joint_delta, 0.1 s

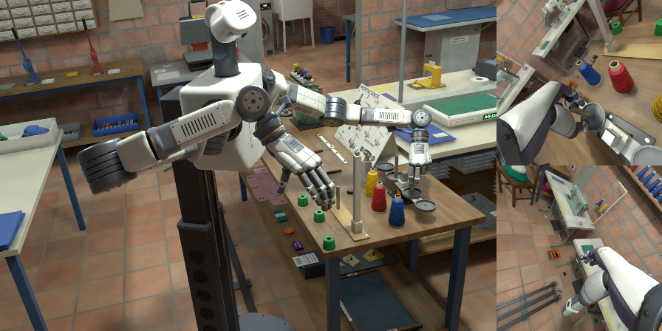R joints 65 110 -39 135 -91 79 -132, 359 -419 476, 0 -1 -100, 96 -29 0, 96, tips 15 -12 123, 21 106 124, 4 106 125, -13 107 122, -28 104 102. L joints 49 35 -33 44 84 -88 -97, 598 351 113, 1 0 -100, -2 100 0, 27, tips 15 -25 124, 24 -68 125, 6 -67 125, -10 -40 64, -22 -40 56. Torso joints 829. Base. Camera 549 -1262 976, -31 84 -44, 95 30 -10

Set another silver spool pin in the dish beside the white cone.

Rt500500500 L500501500503500498503499t500500500i500499500m500500500r500500501l501500502 B500500500
